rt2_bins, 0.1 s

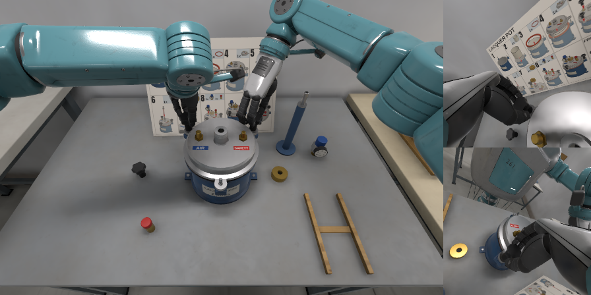R 556 -85 947, 0 0 -100, -76 65 0, 31, tips 14 24 125, 22 69 126, 4 70 126. L 559 85 946, 0 0 -100, -87 -50 0, 31, tips 16 -22 125, 21 -68 126, 4 -68 126. Base. Head 0 50. Camera 178 0 1278, 64 0 -77, 0 -100 0

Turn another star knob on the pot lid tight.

0 128 128 128 128 128 112 221 129 139 123 128 121 125 128 124 127 128 128 128 128 128 112 223 130 118 123 128 135 125 128 132 127 128 128 128 128 128
